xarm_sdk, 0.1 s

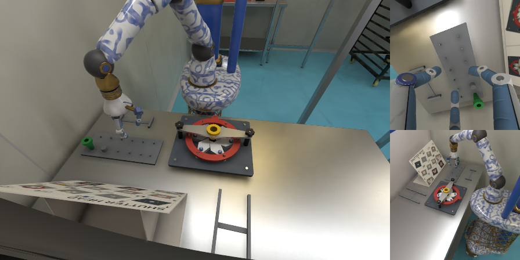R 501 -226 137, -1 2 -100, 66 -75 -2, 61, tips 0 -39 146, 33 19 146, -33 19 146. Base. Camera 920 108 620, -67 -12 -73, -16 99 -1
arm.set_servo_cartesian([501.5, -226.5, 137.0, -178.8, 0.0, 41.6])
arm.set_gripper_position(365)
arm.move_thumb(0.0, -38.6, 146.4)
arm.move_index(33.5, 19.3, 146.5)
arm.move_middle(-33.4, 19.0, 146.0)
base.move(0.0, 0.0, 0.0)

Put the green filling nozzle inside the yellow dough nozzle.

arm.set_servo_cartesian([512.1, -283.4, 129.7, -179.4, -0.2, 31.6])
arm.set_gripper_position(366)
arm.move_thumb(0.0, -38.1, 146.4)
arm.move_index(32.8, 19.6, 146.4)
arm.move_middle(-32.8, 19.1, 146.0)
